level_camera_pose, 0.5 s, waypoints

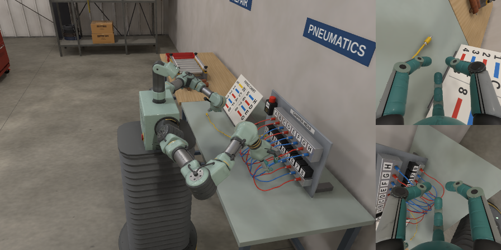R 390 784 973, 60 79 14, -77 61 -18, 32, tips 0 -24 146, 21 12 147, -20 12 147. L 230 994 1871, -4 64 77, -3 -77 64, 32, tips 0 24 147, 20 -12 147, -21 -12 147. Base. Camera 1112, 2 52 85, 100 -4 0
R597696493560579514423561482032t500500500i500500500m500500500 L558749718496564577497423564032t500500500i500500500m500500500 B500500500

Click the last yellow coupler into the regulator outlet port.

R598696493560579514423561482031t500500501 L549766736486564576488423563032
